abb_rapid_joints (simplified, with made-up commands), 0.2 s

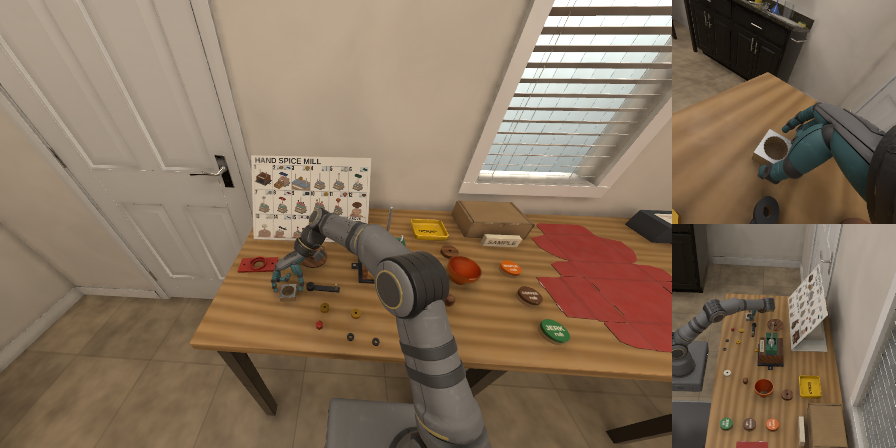R joints -16 41 18 73 32 73 -69, 399 325 29, -40 -4 -92, -10 99 0, 38, tips 13 5 105, 13 74 106, 6 37 62. Torso joints 447. Base. Camera 25 165 571, 78 5 -63, 6 -100 0
MoveAbsJ [-15.7,41.1,18.3,73.3,32.4,73.3,-69.0], v10, fine, tool0;
g_MoveTo 38.4;
Set_thumb [13.0,4.5,104.7];
Set_index [12.9,74.2,105.7];
Set_middle [5.6,36.7,62.2];
Set_torso [447.4];
Set_base [0.0,0.0,0.0];

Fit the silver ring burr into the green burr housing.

MoveAbsJ [-15.7,41.4,18.4,73.9,32.4,72.4,-69.5], v30, fine, tool0;
g_MoveTo 34.3;
Set_thumb [12.9,7.4,104.7];
Set_index [12.9,70.7,105.7];
Set_middle [5.6,36.7,62.3];
Set_base [0.0,-0.2,0.0];
